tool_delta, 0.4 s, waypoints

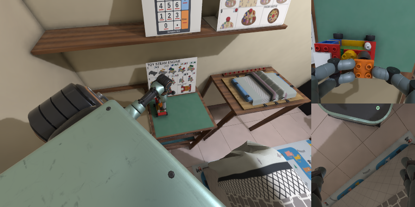R 274 997 -264, 0 100 0, 48 0 87, 126, tips 0 -75 146, 12 74 147, -12 74 147. L 46 694 458, 0 100 2, 22 2 -98, 25, tips 0 22 129, 12 -20 131, -12 -20 131. Base. Head 44 56. Camera 1625, 0 83 56, 100 0 0

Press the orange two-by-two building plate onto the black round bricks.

R500500500500500500500t500500500i500500500m500500500 L500500503501500500485t500493496i500507497m500506498 B500500500 E499500
